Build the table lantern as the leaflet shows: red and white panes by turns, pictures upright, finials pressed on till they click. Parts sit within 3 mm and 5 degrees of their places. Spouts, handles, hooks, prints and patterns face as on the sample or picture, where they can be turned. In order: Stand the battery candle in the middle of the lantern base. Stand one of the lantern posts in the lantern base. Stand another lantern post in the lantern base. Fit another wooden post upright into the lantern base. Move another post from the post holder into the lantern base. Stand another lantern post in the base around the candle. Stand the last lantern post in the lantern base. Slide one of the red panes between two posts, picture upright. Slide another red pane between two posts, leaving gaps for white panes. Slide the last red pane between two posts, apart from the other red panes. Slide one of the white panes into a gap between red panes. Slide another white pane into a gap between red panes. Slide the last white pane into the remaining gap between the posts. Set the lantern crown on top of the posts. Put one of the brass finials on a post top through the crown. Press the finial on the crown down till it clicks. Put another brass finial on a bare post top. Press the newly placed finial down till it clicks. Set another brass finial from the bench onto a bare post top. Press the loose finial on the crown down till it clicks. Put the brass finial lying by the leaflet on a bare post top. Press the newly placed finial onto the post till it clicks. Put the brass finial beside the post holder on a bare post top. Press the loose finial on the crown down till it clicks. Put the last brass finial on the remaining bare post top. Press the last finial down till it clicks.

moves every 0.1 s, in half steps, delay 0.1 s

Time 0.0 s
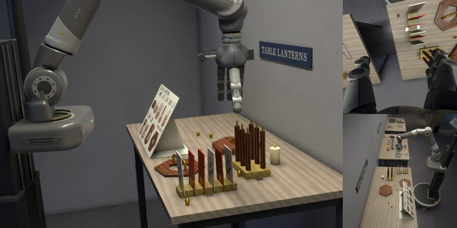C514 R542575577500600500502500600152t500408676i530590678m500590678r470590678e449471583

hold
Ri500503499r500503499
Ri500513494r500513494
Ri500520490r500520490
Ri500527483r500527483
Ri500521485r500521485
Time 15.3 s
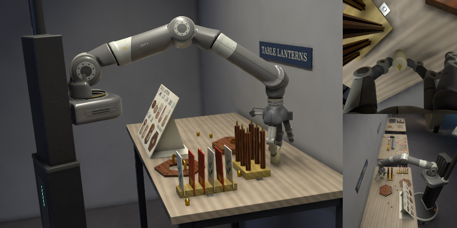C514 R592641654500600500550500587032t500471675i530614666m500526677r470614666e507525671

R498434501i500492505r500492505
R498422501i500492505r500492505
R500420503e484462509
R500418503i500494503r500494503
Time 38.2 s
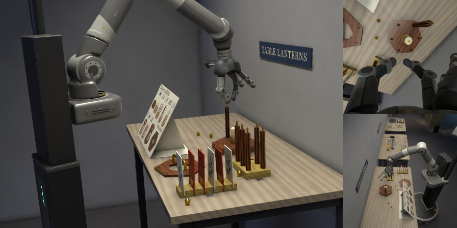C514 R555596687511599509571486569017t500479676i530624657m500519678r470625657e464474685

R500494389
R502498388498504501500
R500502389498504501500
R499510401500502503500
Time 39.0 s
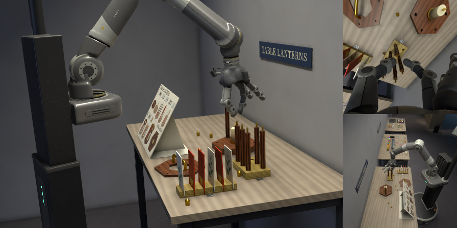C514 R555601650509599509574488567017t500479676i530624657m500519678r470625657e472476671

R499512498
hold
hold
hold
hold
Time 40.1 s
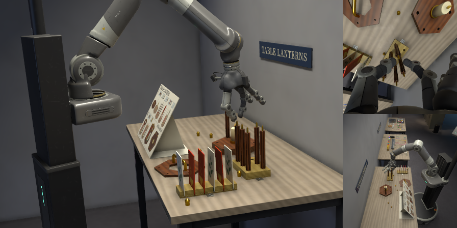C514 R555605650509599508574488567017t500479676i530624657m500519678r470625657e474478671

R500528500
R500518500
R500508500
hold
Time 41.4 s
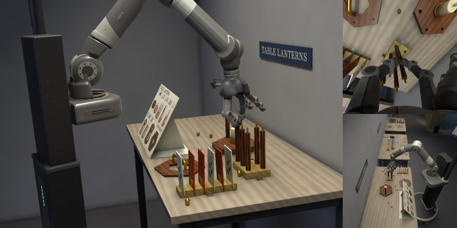C514 R555611650509599508574488567003t500486676i530624657m500512679r470625657e476480671

Rt500513493i500493506m500479489r500493506
Rt500515493i500492506m500478489r500493506
R500498500i500492506m500477489r500492506
R500488500i500492506r500492506
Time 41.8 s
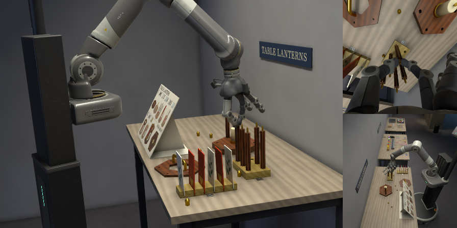C514 R555611650509599508574488567001t500487675i530617663m500511678r470618663e476480671

R500474500i500492505r500492506
R501454502t500510496i500492505m500484493r500492505e478486508
R505440506t500506498i500492505m500490496r500492505
R514446522i500492505r500493504
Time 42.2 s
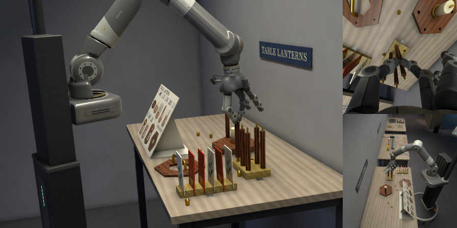C514 R555603650509599508574488567001t500487675i530607670m500511678r470607670e472477672

R527460540500498500500t500508497i500492505m500487495r500493504
R539480564t500510496i500492504m500485494
R549494585500496500500t500511495i500495502m500483492r500496502
R549498595500496500500t500513495i500497501m500481491
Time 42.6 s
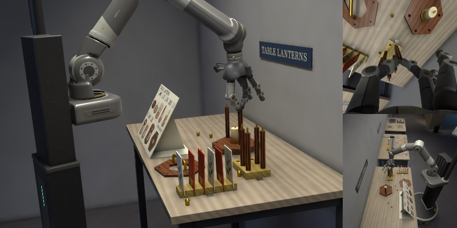C514 R561596661509599508573488567001t500486676i530597675m500511678r470600674e473478677

R543496597500496500500t500513494i500498501m500480490r500498501
R538494599500496500500t500509496i500498501m500486494r500497501
R532496602502496499500t500507497m500489495
R527498606502496499500t500506498m500490496e509524545
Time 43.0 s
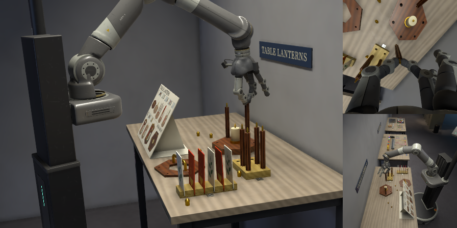C514 R571595683508599508571488570001t500487676i530595676m500511678r470597676e477484685

R521496605502496499500r500498501e506524547
R514496606502496499500
R507496604500496500500t500507497r500499500
R502498598500496500500
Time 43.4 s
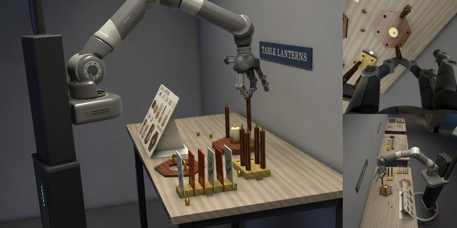C514 R575595706508599509569488572002t500486676i530594677m500511678r470595677e478490695

R499504588
R498522562502498499500
R499538535
R500538513m500488495
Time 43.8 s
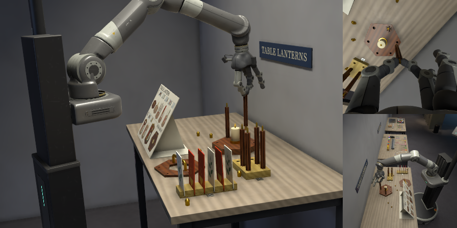C514 R575598723508599509567488573002t500486676i530594677m500511678r470594676e479494701

R501528504m500489495
R500514500m500490496
hold
hold
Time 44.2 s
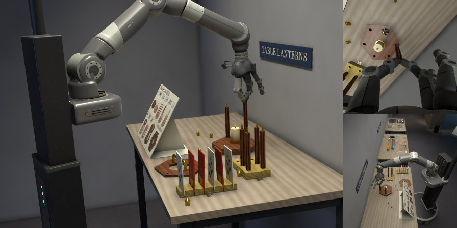C514 R575603724508599509567488573002t500486676i530594677m500511678r470594676e480496702

hold
hold
hold
hold
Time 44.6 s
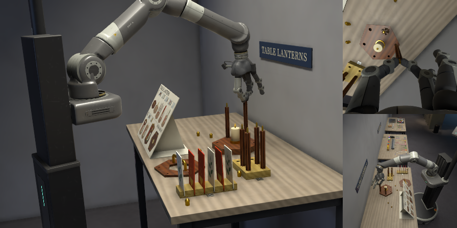C514 R575603724508599509567487573002t500486676i530594677m500511678r470594676e480495702

R498508501t500508497m500487495
R498516501497500500500
R500518500m500487494
R500518500
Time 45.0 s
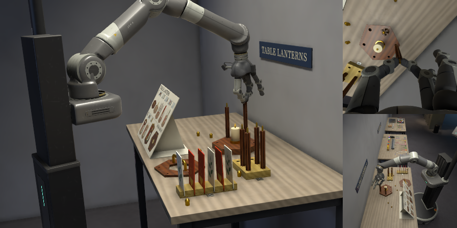C514 R575605724508599508567488573001t500486676i530594677m500511678r470594676e480497703

R500524500
R499534498t500509496m500486494
R500546500t500510495m500483492
R499552498t500512495m500479491
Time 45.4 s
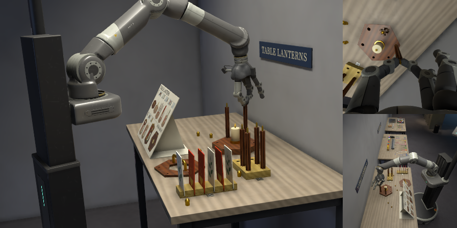C514 R575608724509599509567487573001t500488675i530594677m500512677r470594676e481498703

R497542500t500513495m500476490
R497524500t500514494m500474488
R497510500t500516493m500471486
R497500500
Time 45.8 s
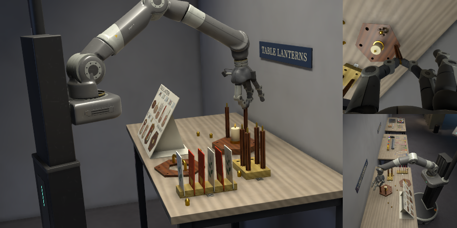C514 R575611724509599509567488573000t500488674i530594677m500512677r470594676e482499703

R497498500
hold
R500500500t500515493m500475488
Rt500511496i500499500m500482493r500499501
